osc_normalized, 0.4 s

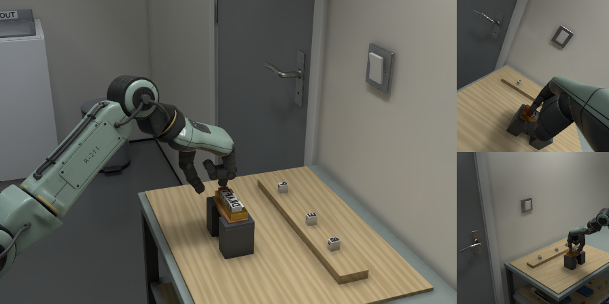R 538 149 131, 13 10 -99, 99 -8 12, 14, tips 20 33 149, 20 80 150, 8 53 89, -14 48 80. Base. Camera 151 -805 676, 37 83 -42, 91 -40 1

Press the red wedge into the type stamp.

[-0.001, 0.000, -0.076, 0.000, 0.000, 0.000, 0.75, 0.000, 0.000, 0.000, 0.000, 0.000, 0.000, 0.000, 0.000, 0.000, 0.000, 0.000, 0.000, 0.000, 0.000, 0.000]
